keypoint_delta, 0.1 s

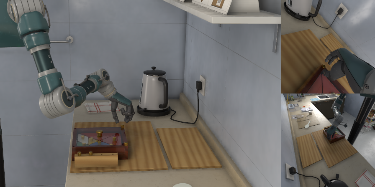R -71 639 1839, 1 100 0, 93 -1 38, 25, tips 15 27 124, 24 67 126, 6 67 125, -10 40 66, -21 39 59. Base. Camera 744, 0 27 96, 100 -2 0

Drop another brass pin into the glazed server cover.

R485488463493499503506500493t500500500i500500500m500500500r500500500l500500500 B500500500
